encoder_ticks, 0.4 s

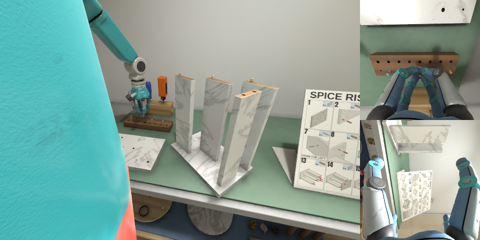R joints -13 22 -28 111 -76 25 133, 351 -80 168, 59 81 -1, 57 -41 71, 126, tips 0 -86 115, 86 0 115, 0 86 115, -86 0 115. L joints 53 94 -109 78 122 -38 -22, 273 685 100, 0 1 -100, -100 -2 0, 3, tips 0 8 123, 8 0 123, 0 -9 123, -8 0 124. Torso joints 619. Base. Head 59 30. Camera 122 77 399, 45 74 -50, 86 -52 0
1899,2295,1728,3307,1187,2330,3563,126,0,-86,115,86,0,115,0,86,115,-86,0,115,2648,3122,813,2930,3439,1615,1802,3,0,8,123,8,0,123,0,-9,123,-8,0,124,619,0,0,2048,2719,2388

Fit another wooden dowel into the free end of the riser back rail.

1899,2295,1728,3307,1186,2330,3564,126,0,-86,115,86,0,115,0,87,114,-86,0,115,2650,3116,814,2926,3437,1612,1809,0,0,-2,117,-6,0,114,0,7,114,8,0,114,619,0,0,2048,2718,2389
